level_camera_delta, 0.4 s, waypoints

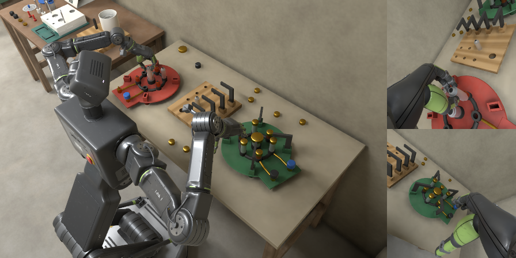R 59 928 735, 0 100 1, 73 -1 69, 96, tips 15 -12 123, 21 106 124, 4 106 125, -13 107 122, -28 104 102. L -287 1071 1332, 3 100 0, -99 3 -15, 15, tips 15 -32 124, 24 -63 125, 6 -60 124, -10 -42 56, -22 -42 51. Base. Camera 2082, -4 76 65, 100 6 0

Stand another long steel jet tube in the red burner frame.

R500500500 L457554511499503500486t502479492i498512496m500509496r500500500l500500500 B500500500
